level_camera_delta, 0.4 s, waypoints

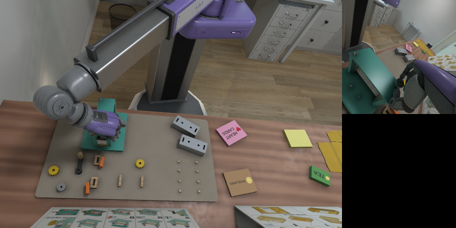R -86 655 369, 0 100 0, 96 0 27, 14, tips 17 25 104, 17 70 106, 6 36 87, -8 31 78, -18 32 70. Base. Camera 766, 14 81 58, 98 -18 0

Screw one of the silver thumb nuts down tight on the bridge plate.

R500499500500506500493t501505500i501495499m500500500r500500500l500500499 B500500500
